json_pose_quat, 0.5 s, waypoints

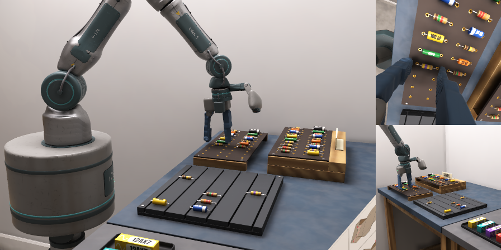R 563 11 38, 11 -5 -99, 91 -39 12, 56. Camera 392 -1283 394, 3 97 -23, 100 -3 -1
{"arm": {"position": [0.563, 0.011, 0.038], "rotation": [0.052, 0.833, 0.550, 0.034], "gripper": 0.056}}

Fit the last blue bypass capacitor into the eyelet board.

{"arm": {"position": [0.525, -0.180, 0.076], "rotation": [0.052, 0.833, 0.549, 0.034]}}
